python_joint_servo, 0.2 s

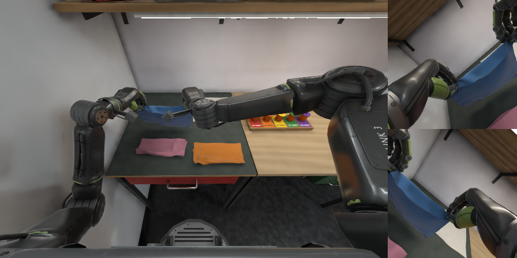R joints 100 20 -108 111 -158 69 -80, 552 28 1050, 49 12 -86, 84 21 51, 0, tips 15 43 123, 22 55 125, 4 53 124, -12 49 122, -28 52 110. L joints 25 20 -1 121 28 -76 3, 549 216 1049, 48 -12 -87, -84 22 -49, 0, tips 16 -44 122, 21 -59 125, 4 -57 124, -13 -55 122, -28 -56 109. Torso joints 448. Base. Head 0 49. Camera 101 1 1414, 66 0 -75, 0 -100 0
right.servo_j([1.737, 0.357, -1.885, 1.929, -2.762, 1.213, -1.395])
right.gripper.move(0.000)
right.move_thumb(0.015, 0.043, 0.123)
right.move_index(0.022, 0.055, 0.125)
right.move_middle(0.004, 0.053, 0.124)
right.move_ring(-0.012, 0.049, 0.122)
right.move_little(-0.028, 0.052, 0.110)
left.servo_j([0.442, 0.350, -0.022, 2.108, 0.487, -1.329, 0.046])
left.gripper.move(0.000)
left.move_thumb(0.016, -0.044, 0.122)
left.move_index(0.021, -0.059, 0.125)
left.move_middle(0.004, -0.057, 0.124)
left.move_ring(-0.013, -0.055, 0.122)
left.move_little(-0.028, -0.056, 0.109)
torso.move(0.448)
base.move(0.000, 0.000, 0.000)
head.move(-0.001, 0.850)

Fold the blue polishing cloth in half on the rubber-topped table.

right.servo_j([1.734, 0.356, -1.886, 1.917, -2.760, 1.204, -1.398])
right.move_thumb(0.016, 0.052, 0.120)
right.move_index(0.021, 0.047, 0.122)
right.move_middle(0.004, 0.053, 0.123)
left.servo_j([0.446, 0.349, -0.024, 2.096, 0.487, -1.324, 0.043])
left.move_thumb(0.017, -0.050, 0.119)
left.move_index(0.020, -0.053, 0.123)
left.move_middle(0.004, -0.056, 0.124)
base.move(-0.001, 0.000, 0.000)
